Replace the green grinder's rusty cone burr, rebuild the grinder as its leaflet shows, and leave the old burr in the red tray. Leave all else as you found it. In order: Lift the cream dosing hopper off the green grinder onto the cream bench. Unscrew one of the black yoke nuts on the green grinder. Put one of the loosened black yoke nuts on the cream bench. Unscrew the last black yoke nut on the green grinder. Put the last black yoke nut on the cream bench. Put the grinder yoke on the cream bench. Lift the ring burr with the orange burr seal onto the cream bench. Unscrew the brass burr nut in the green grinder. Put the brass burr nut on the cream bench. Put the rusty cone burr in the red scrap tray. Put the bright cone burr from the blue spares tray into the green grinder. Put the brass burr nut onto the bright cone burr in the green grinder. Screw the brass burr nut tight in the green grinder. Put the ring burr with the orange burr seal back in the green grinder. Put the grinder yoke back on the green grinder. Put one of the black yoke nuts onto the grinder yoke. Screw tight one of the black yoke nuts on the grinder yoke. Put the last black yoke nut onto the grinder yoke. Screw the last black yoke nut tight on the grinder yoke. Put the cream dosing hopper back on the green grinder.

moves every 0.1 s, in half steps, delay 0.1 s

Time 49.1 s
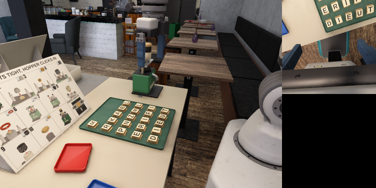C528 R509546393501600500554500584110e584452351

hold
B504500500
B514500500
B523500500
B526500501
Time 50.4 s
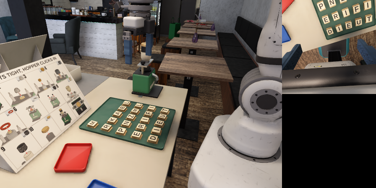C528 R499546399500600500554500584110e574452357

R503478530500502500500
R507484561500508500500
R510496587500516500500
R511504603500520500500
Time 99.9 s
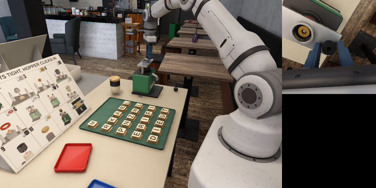C528 R513580516500600500498500600032e547498432

R500500500499616502500
R501498498500616500500
R501498498500616500500
R500500500499616502500
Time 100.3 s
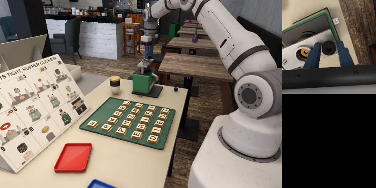C528 R513580516500600500575500566032e547498432

R500500500499614502500
R500500500499614502500
R500500500500616500500
R500498500500616500500
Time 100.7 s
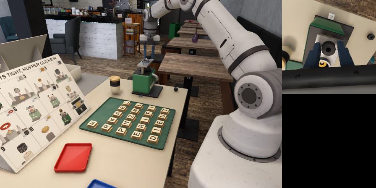C528 R513580516500600500599500484032e547498432

R500500500499614502500
R500500500499614502500
R501500498500616500500
R500498500500616500500
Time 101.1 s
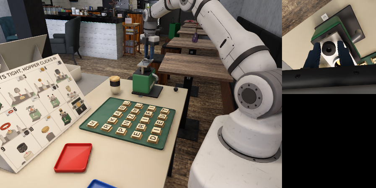C528 R513580516500600500552500414032e547498433

R500498500500616500500
R500500500500616500500
R500500500502614501500
R500498500502612501482
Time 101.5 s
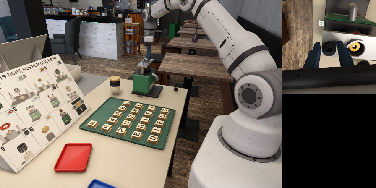C528 R512580516501600500467500406032e547498433

R500498500500576500500
R500500500500530500500
hold
hold
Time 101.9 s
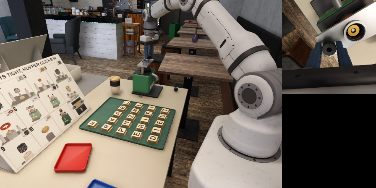C528 R512580516501600500429500430025e547498433

hold
R502500501500496500500
R502500501500460500500
R502500501500416500500
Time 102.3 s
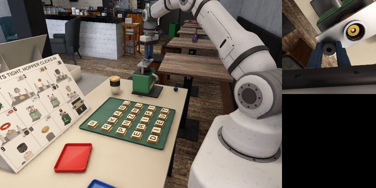C528 R512580516500600500433500426025e547499433

R502498501500392500500
R500498500500384500500
R500498500500384500500
R500498500500384500500
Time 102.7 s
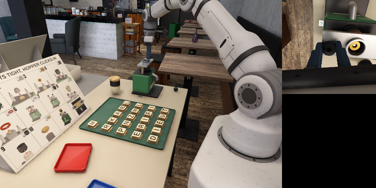C528 R512580516500600500507500400025e547498432

R500498500501384498500
R501498498501384498500
R501498498501386498500
R501498498500386500500
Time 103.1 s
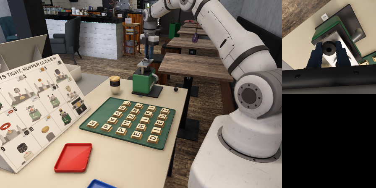C528 R512580516500600500581500442025e547498432

R501498498501384498500
R501498498501384498500
R503498499501384498500
R503498499501384498500
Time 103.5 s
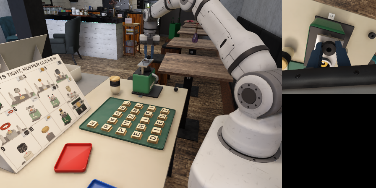C528 R512580516499600500597501525025e547498432

R503498499501384498500
R503498499501386498500
R503498499501386498500
R503498499501384498500
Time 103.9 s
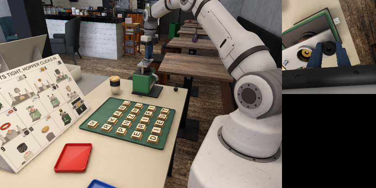C528 R512580516499600499544501590025e547498433

R503498499503384499500
R503498499503384499500
R503498499503384499500
R502498501503384499500
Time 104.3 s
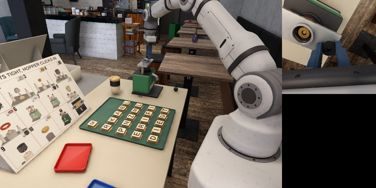C528 R512580516499600499458501591025e547499433

R502498501503386499500
R502498501503386499500
R502498501503384499500
R502498501502386501500
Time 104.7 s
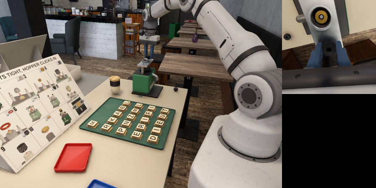C528 R512580516500600499404500527025e547499433

R502498501500424500500
R502498501500470500500
hold
hold
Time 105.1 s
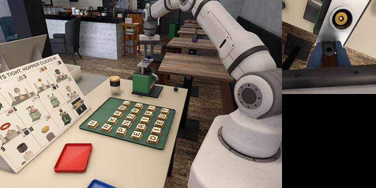C528 R512580516500600499402500481025e547499433

R502498501502502501515
R502498501502500501507
R502498501500500500500
hold
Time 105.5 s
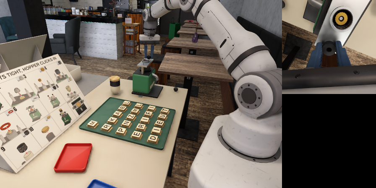C528 R513579516500600500402500481030e547498433

R501500498500504500500
R498500499500540500500
R498500499500586500500
R500500500500610500500
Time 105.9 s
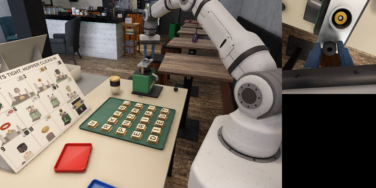C528 R513579516500600500400500503032e547498433

R500500500500614500500
R500500500500616500500
R500500500500616500500
R500498500500614500500
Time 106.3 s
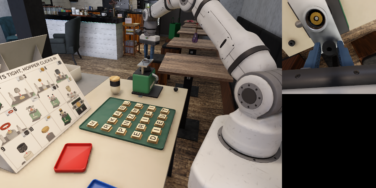C528 R512580516500600500438500578032e547498433

R501498498499614502500
R501500498499616502500
R500500500500616500500
R500500500500616500500
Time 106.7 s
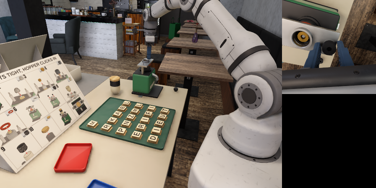C528 R513579516500600500520500598032e547498432

R500500500500616500500
R502498501500614500500
R500500500500614500500
R500500500499616502500
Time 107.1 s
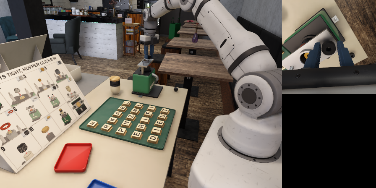C528 R513579516500600500588500548032e547498432

R501500498499616502500
R501500498500616500500
R500498500500614500500
R500498500500614500500
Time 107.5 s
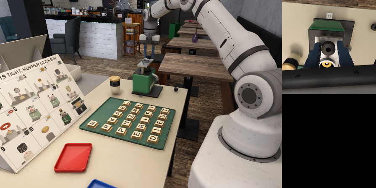C528 R513580516500600500593500463032e547498432

R500500500500616500500
R500500500502616501500
R500500500502616501500
R500498500499616502500
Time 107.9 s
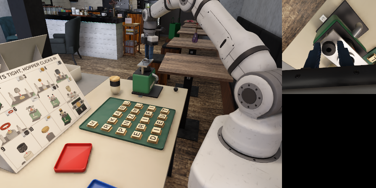C528 R513580516501600500531500405032e547498432

R500500500499614502500
R500500500500614500500
R500498500500612500483
R500498500502576501500
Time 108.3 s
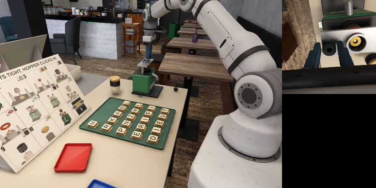C528 R512580516500600500448500415032e547499433

R500500500502530501500
R502500501500506500500
R502500501500498500500
R502500501500460500500
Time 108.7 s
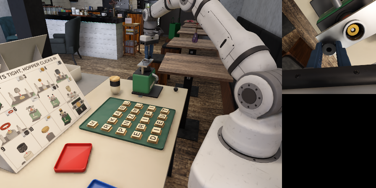C528 R512579516500600500429500429025e547498432

R502500501500414500500
R502500501501390498500
R502500501501384498500
R502500501501384498500
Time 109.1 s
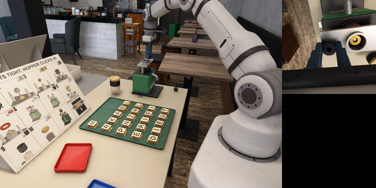C528 R512579516500600500485500401025e547498432

R502500501501384498500
R502498501501384498500
R502498501501386498500
R502498501501386498500
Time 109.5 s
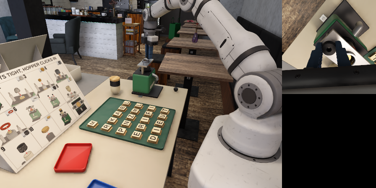C528 R512579516500600500567500425025e547498433

R503498499501384498500
R503498499503384499500
R503498499501384498500
R503498499501384498500
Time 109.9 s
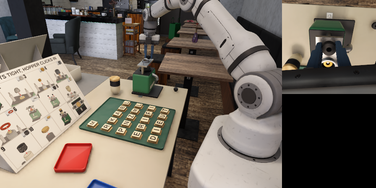C528 R512579516500600500600500503025e547498432

R503498499501384498500
R503498499501384498500
R503498499501386498500
R503498499501386498500
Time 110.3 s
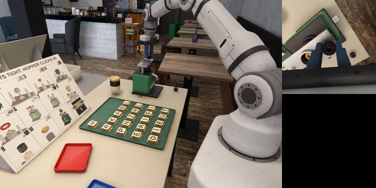C528 R512579516499600500562501579025e547498432

R503498499501384498500
R503498499503384499500
R503498499503384499500
R503498499503384499500
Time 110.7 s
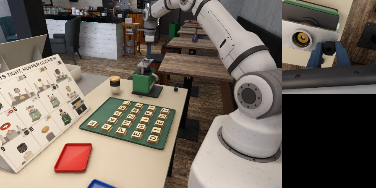C528 R512579516499600499479501598025e547498433

R503498499503384499500
R502498501503386499500
R502498501503386499500
R500498500501384498500
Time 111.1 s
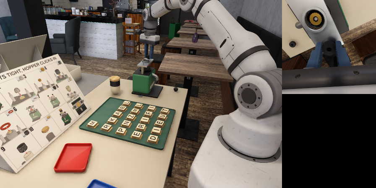C528 R512579516500600500412500547025e547498432

R500498500501388498500
R500496500500424500500
R501494498500470500500
R501496498500494500500
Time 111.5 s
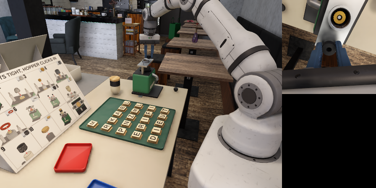C528 R512579516500600500402500482025e547498432

R500498500
hold
hold
R505484494
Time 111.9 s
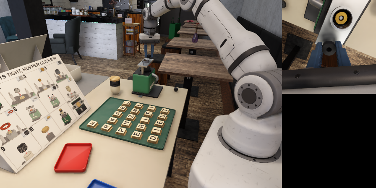C528 R513578516500600500402500482025e547498432

R510470487500506500500
R518472480500534500500
R522486477500564500500
R524498472497582501500
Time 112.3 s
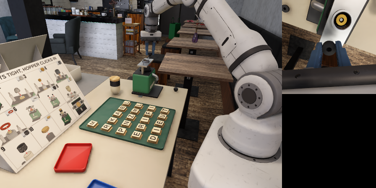C528 R515574513500600500400500499025e549492428

R530502465497590501500
R534504461500592500500
R537510460500590500500
R534522461500588500500
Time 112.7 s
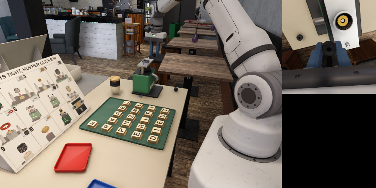C528 R522575505500600500422500562025e554483423

R533534463500586500500
R534540461498588499500
R534542461498592499500
R534546461500594500500
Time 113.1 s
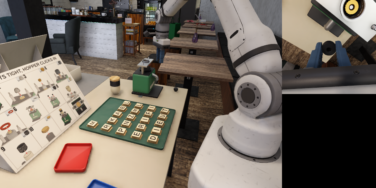C528 R529582497500600500477500597025e557479419

R534548461500594500500
R533556463500590500500
R533568463500584500500
R531584466500580500500
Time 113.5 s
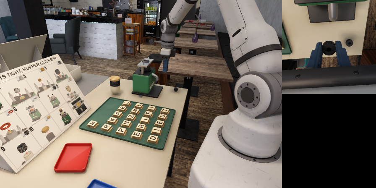C528 R537594488500600500545500589025e559478419

R529594467499578502500
R524596472499570502500
R521588474500558500500
R514570484500534500500
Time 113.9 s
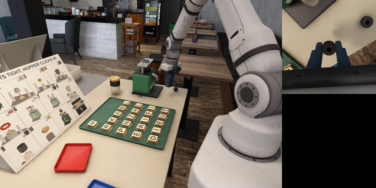C528 R543614482500600500585500552025e559485426

R505552494
R501538498
R500528500
R500514500
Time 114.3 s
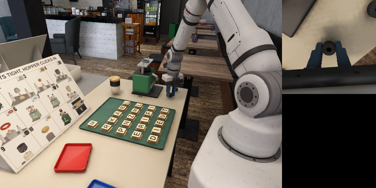C528 R544625480500600500590500544025e558490430

hold
hold
R499500502
hold
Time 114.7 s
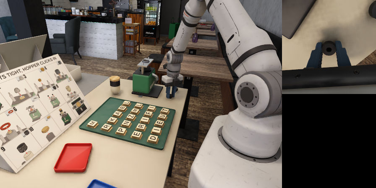C528 R544625480500600500590500544025e558490430

hold
hold
R501500498500500500517
hold
R500500500
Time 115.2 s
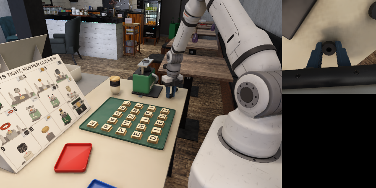C528 R544626480500600500590500544032e558490430

hold
hold
R500490500
R501476498
